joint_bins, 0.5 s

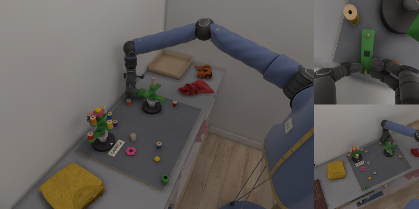R joints 103 39 -127 62 -68 23 22, 936 -531 41, 0 1 -100, -3 100 1, 21, tips 0 -24 159, 15 20 160, -15 20 160. Torso joints 623. Base. Camera 594 651 987, 10 -75 -65, -98 -17 4

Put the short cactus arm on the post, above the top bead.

157 142 133 156 104 125 161 10 128 128 128 128 128 128 128 128 128 127 128 128 128
